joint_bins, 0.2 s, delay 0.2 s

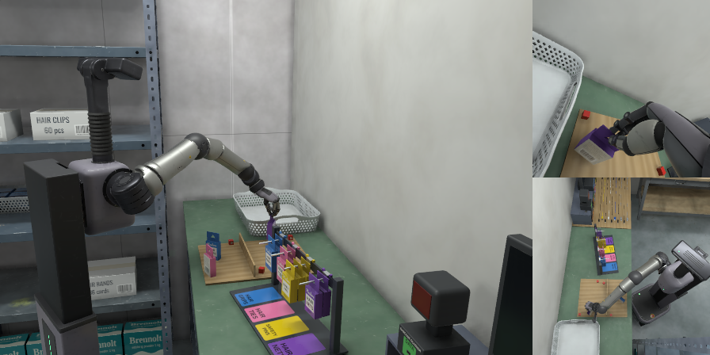R joints 118 -12 4 60 -44 -47 104, 663 -119 136, 12 7 -99, 48 -88 -1, 0, tips 12 34 104, 20 44 105, 5 45 105, -8 34 52. Torso joints 822. Base. Camera -459 -1332 721, 65 72 -26, 75 -67 1

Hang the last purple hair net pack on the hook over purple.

157 158 133 172 103 167 88 0 128 128 128 128 128 128 128 128 128 128 128 128 128 128 128 128
